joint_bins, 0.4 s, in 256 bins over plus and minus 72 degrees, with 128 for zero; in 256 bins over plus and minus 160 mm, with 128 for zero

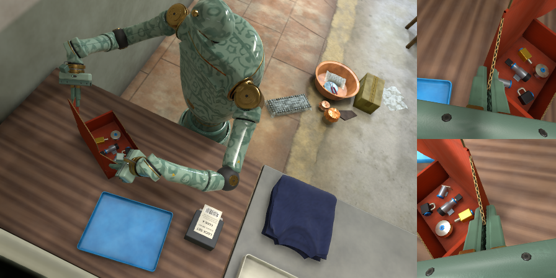R joints 58 33 -28 94 99 -89 4, 624 -157 179, 42 64 -64, 83 -55 0, 3. L joints 65 40 -41 95 101 -78 3, 622 153 177, 42 -64 -65, -84 -55 0, 2. Torso joints 261. Base. Camera 746 609 1226, -41 -30 -86, -80 58 18

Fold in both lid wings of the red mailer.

123 130 124 148 99 132 166 12 126 130 123 148 96 131 172 11 128 128 128 128
